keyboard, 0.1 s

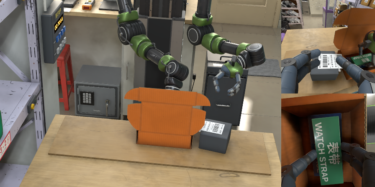R 129 1052 1622, -18 98 2, 11 0 99, 44, tips 0 -29 145, 12 32 147, -12 32 147. L 372 901 1662, -37 42 -83, -91 0 41, 31, tips 0 25 146, 12 -24 147, -12 -24 147. Base. Camera 1116, 2 49 87, 100 -4 0

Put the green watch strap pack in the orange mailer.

R> f3 x15 thumb 0 -4 2 index 0 5 1 middle 0 4 1
